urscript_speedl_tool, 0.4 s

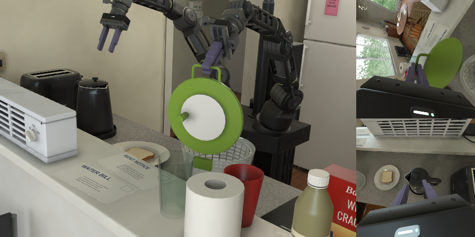R -282 332 1837, -26 84 -48, -89 -2 45, 44. L 91 267 1239, -40 53 -75, 25 85 47, 8. Camera 1591, 1 32 95, 100 -4 0

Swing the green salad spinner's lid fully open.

speedl(in_tool([0.000, 0.000, 0.000, 0.00, 0.00, 0.00]), a=5) # right
rq_move(153) # right
speedl(in_tool([-0.001, 0.000, 0.001, 0.01, 0.00, 0.00]), a=5) # left
rq_move(202) # left
